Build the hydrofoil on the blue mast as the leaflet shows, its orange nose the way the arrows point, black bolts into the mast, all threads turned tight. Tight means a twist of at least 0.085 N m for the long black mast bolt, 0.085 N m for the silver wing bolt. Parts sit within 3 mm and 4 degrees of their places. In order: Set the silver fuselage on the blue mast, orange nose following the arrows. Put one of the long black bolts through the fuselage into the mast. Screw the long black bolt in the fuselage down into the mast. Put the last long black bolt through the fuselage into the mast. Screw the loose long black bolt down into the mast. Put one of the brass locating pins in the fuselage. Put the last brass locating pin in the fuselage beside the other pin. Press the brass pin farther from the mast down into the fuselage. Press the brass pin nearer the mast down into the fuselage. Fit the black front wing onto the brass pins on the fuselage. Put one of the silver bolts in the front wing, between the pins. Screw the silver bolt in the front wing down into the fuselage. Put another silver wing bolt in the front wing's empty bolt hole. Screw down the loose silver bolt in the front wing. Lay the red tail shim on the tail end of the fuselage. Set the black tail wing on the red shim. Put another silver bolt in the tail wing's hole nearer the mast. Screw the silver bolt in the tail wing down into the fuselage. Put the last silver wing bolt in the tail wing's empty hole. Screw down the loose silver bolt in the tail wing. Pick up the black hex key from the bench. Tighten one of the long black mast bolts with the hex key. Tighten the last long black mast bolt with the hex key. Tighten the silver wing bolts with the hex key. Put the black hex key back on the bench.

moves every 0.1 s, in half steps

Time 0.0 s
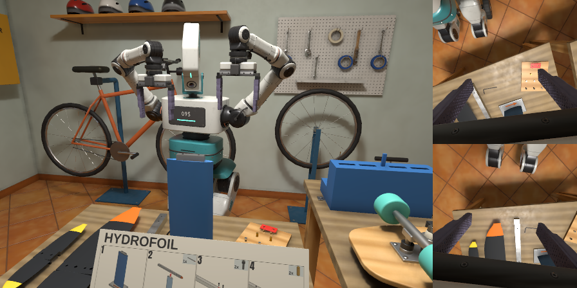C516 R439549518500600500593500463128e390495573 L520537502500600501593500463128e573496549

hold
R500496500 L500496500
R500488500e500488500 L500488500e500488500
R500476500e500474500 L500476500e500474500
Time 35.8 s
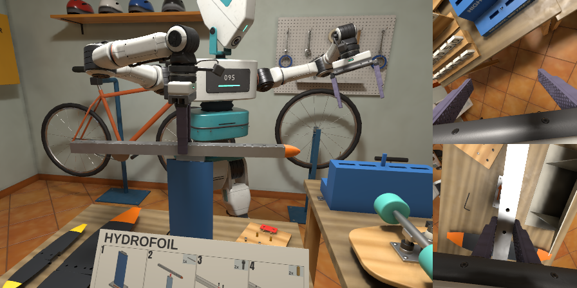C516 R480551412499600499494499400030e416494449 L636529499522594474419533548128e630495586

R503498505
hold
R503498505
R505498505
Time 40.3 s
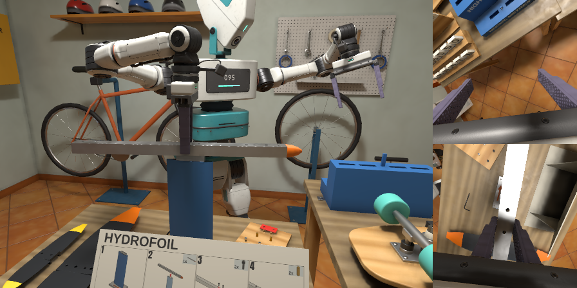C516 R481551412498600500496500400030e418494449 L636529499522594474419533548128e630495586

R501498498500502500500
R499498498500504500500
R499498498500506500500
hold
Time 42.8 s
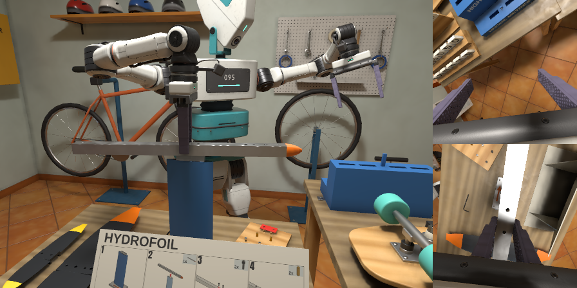C516 R481551412499600498494498400030e416495449 L636529500522594473419533548128e630495586

R500530500
R501496498502500501500
hold
R502496499501500502500
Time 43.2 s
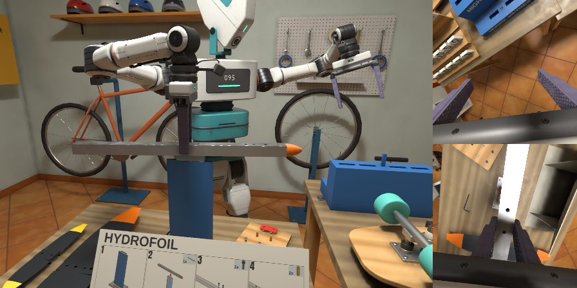C516 R481551412499600500494500400030e417495449 L636529499522594474419533548128e630495586

hold
hold
hold
R501492502502500501500
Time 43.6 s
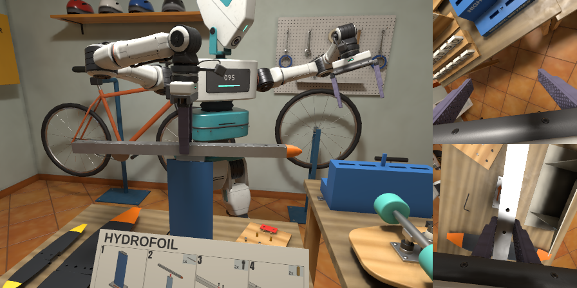C516 R481551412498600499494499400030e417495449 L636529499522594474419533548128e630495586

R501486502
R501474502
R499462504
R490470522499498498500
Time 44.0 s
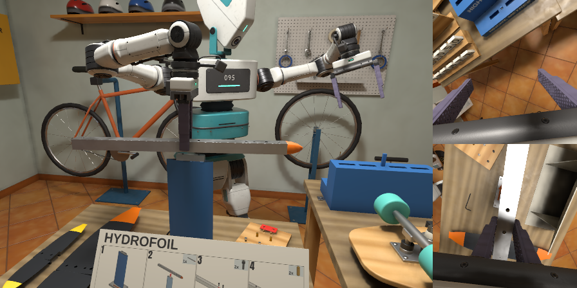C516 R481547413498600500494500400030e418494449 L636529499522594474419533548128e630495586

R481486538499496498500
R477494545501496498500
R480494540500496500500
R489492524
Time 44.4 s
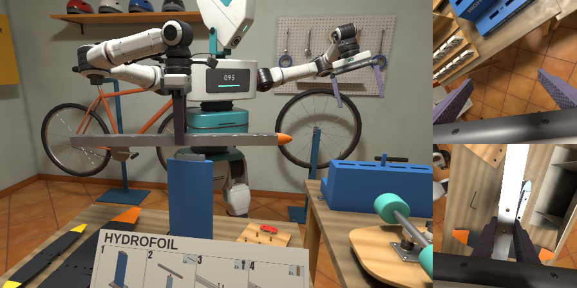C516 R477547421500600499497499400030e410495453 L636529499522594474419533548128e630495586

R496492507
R500492500502500501500
hold
hold
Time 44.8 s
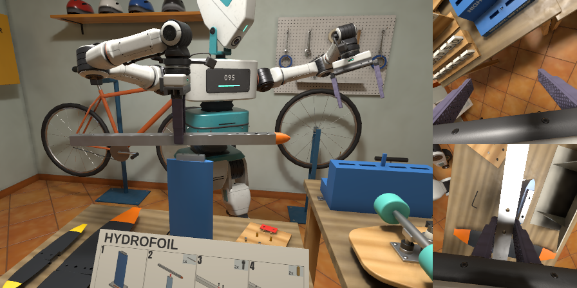C516 R476547422500600500497500400030e409495453 L636529499522594474419533548128e630495586

R507494490
R515496477499502502500
R520500464499504504500
R521502460499504504500
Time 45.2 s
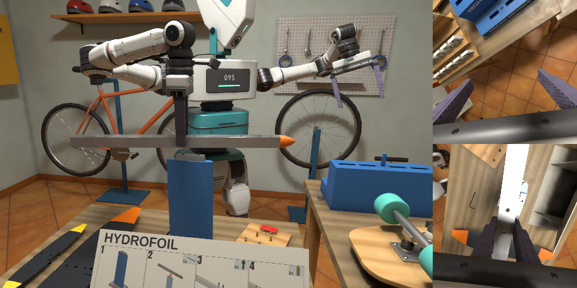C516 R479547417499600500496500400030e414495450 L636529499522594474419533548128e630495586

R517504469
R509506482
R504504495
R500498500499500502500
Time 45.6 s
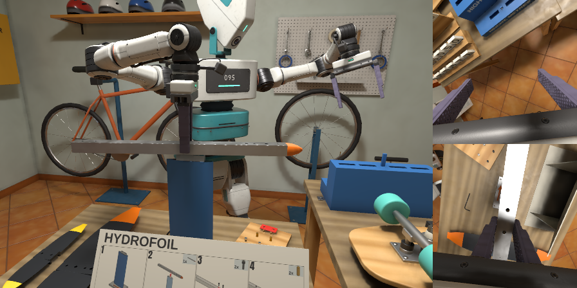C516 R481550412499600500495500400030e418495449 L636529499522594474419533548128e630495586

R499494502
hold
hold
R501496502
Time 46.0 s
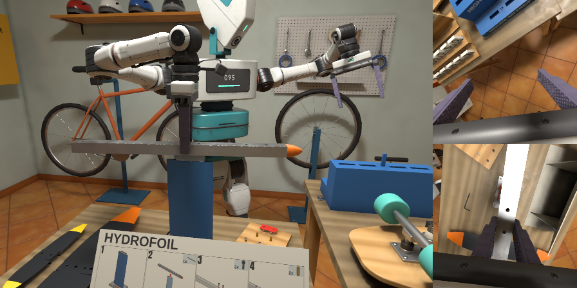C516 R481550412498600500495500400030e418495448 L636529499522594474419533548128e630495586

R501500502500502500500
R499502502e498498501
R499506502e498498501
R499512502e498500501
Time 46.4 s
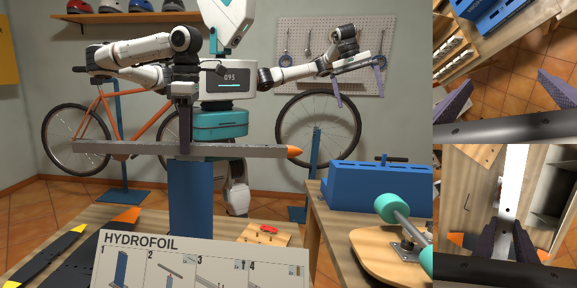C516 R481551412498600500494499400030e418495448 L636529500522594474419533548128e630495586

R499516502
R499522502
R499526504
R500494500502500501500
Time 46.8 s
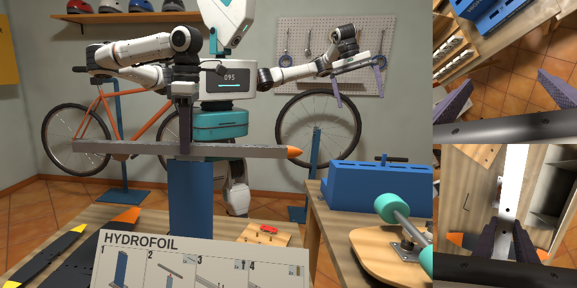C516 R481551412498600499494499400030e418495449 L636529500522594474419533548128e630495586

hold
L500500500
R499494504
hold
